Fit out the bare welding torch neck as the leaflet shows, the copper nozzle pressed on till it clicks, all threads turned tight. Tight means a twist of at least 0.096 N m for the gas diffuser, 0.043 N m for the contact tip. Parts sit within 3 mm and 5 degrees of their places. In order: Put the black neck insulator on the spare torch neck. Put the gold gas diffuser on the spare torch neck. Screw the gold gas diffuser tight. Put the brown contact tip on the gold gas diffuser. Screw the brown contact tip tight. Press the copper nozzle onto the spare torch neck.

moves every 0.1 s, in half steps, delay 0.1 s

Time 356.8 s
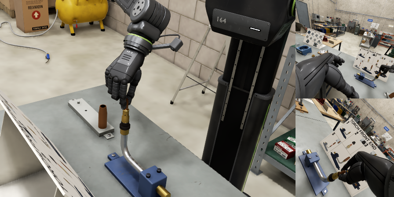C529 R496592412500600500448500415004t513527605i513550606m505537561r492534554l482533549e487546506 L600540410425563518519494598080t513510603i518411604m503411605r489410602l476412586e700524466

Rt493500500i506500500
Rt491503500i509497500
Rt491505500i507495500
Rt498507500i502494499
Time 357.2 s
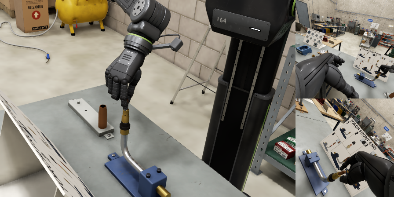C529 R496592412500600500448500415004t505527605i521549606m505537561r492534554l482533549e487546506 L599541410425563518519494598080t513510603i518411604m503411605r489410602l476412586e700524466

Rt506510499i497490497
Rt511513497i494486495
Rt513508499i496490497
Ri497491497
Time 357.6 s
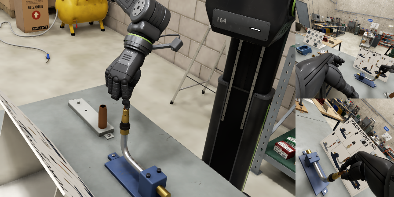C529 R496592412500600500448500415000t506534605i519544606m505537561r492534554l482533549e487546506 L600541410425563518519494598080t513510603i518411604m503411605r489410602l476412586e700524466

Rt511507498i498491496
Rt510510497i497490495
Rt509511496i497489495
Rt508513495i498488494
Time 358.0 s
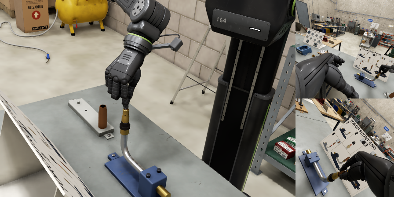C529 R496592412500600500448500415000t510531606i517545606m505537561r492534554l482533549e487546506 L599541410425563518519494598080t513510603i518411604m503411605r489410602l476412586e700524466

hold
Rt507515494
Ri502486495
Rt501499499i500501500
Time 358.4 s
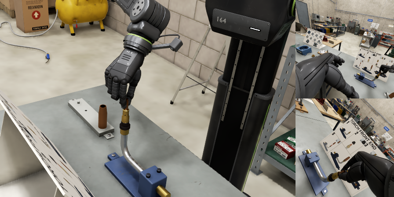C529 R495593412500600500448500415000t513530605i514546606m505537561r492534554l482533549e487546506 L599540410425563518519494598080t513510603i518411604m503411605r489410602l476412586e700524466

Rt500496500i500503500
Rt500495500i500505500
Rt498496500i501503500
Rt494499500i504501500
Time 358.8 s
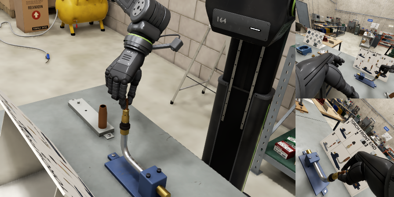C529 R496592412500600500448500415006t513526605i514551606m505537561r492534554l482533549e487546506 L600541410425563518519494598080t513510603i518411604m503411605r489410602l476412586e700524466

Rt491502500i507498500
Rt491505500i508496500
Rt496506500i505495500
Rt503509499i500492498
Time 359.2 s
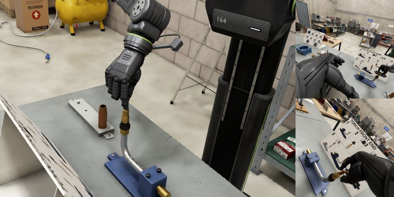C529 R496592412500600500448500415001t503529605i522547606m505537561r492534554l482533549e487546506 L599541410425563518519494598080t513510603i518411604m503411605r489410602l476412586e700524466

Rt509512498i495487496
Rt511513497i494486495
Rt511507499i496491497
Rt511507498i498492497
